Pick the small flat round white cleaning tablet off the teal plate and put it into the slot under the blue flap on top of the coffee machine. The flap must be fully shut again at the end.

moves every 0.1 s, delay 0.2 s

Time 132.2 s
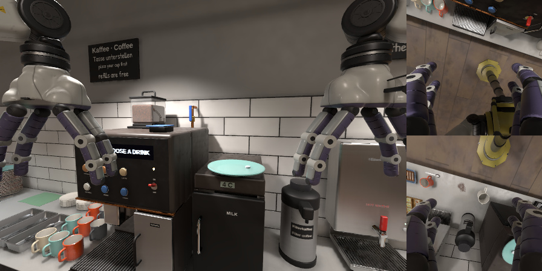C506 R589534351500600500400500500202t529383735i529616735m471616735r471384735e662491267 L411534351500600500600500500202t529617735i529383735m471383735r471617735e343483261

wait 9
L500499500t500499500i500501500m500501500r500499500
L502493499502501500500t500488500i500512500m500512500r500488500e495504502
L505485498506502499500e491507501
L508474497510503498500t500490500i500511500m500511500r500489500e490506496
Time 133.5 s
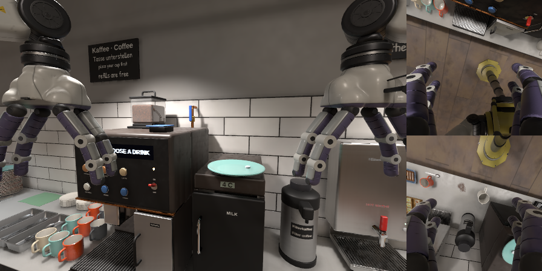C506 R589534351500600500400500500202t529383735i529616735m471616735r471384735e662491267 L411534351500600500600500500202t529616735i529384735m471384735r471616735e343483261

L511465496513504498500t500494500i500511500m500511500r500489500e489505494
L514458495515505498500t500495500i500511500m500511500r500489500e491501489
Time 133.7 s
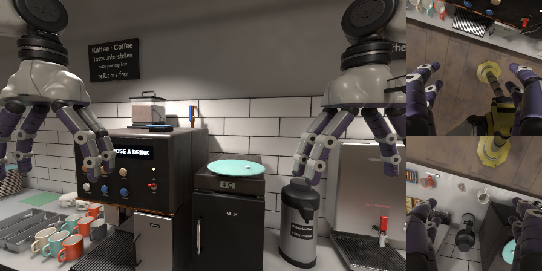C506 R589534351500600500400500500202t529383735i529616735m471616735r471384735e662490267 L412531351501600504600499499187t529606735i529394735m471394735r471606735e341484261

L516458496516506497500t500495500i500511500m500511500r500489500e495496483
L517459500516506497500t500493500i500511500m500511500r500489500e497496485
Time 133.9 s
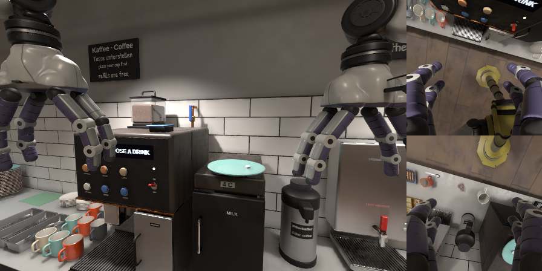C506 R589534351500600500400500500202t529383735i529616735m471616735r471384735e662490268 L414523351502599514600498496177t529602735i529399735m471399735r471601735e339485260

L519461506517506497500t500492500i500511500m500511500r500489500e495503498
L522467516517505497500t500492500i500511500m500511500r500489500e496506506
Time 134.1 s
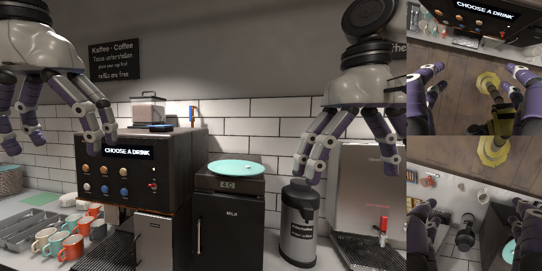C506 R589534351500600500400500500202t529383735i529616735m471616735r471384735e662491267 L418513350505597526600498491166t529599735i529407735m471407735r471593735e338485256

L524474525516505497500t500492500i500511500m500511500r500489500e498508515
L527483533515505497500t500491500i500511500m500511500r500489500e501508519
